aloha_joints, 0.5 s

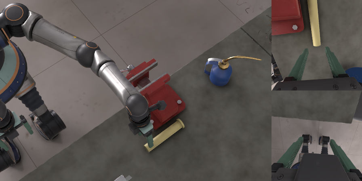R joints 115 9 -90 82 -66 97 -106, 411 9 999, 0 0 -100, 0 -100 0, 80. L joints 84 28 -52 38 57 -97 -87, 628 361 889, 15 2 -99, 99 -2 15, 50. Torso joints 237. Camera 1016 77 2232, -37 25 -90, 60 80 -3
[1.462, 0.493, -0.915, 0.670, 0.992, -1.702, -1.527, 0.62, 2.001, 0.156, -1.576, 1.431, -1.156, 1.687, -1.842, 1.00, 0.237]

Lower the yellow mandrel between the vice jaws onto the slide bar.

[1.408, 0.465, -0.921, 0.614, 0.969, -1.618, -1.533, 0.62, 2.001, 0.156, -1.576, 1.432, -1.157, 1.687, -1.842, 1.00, 0.237]
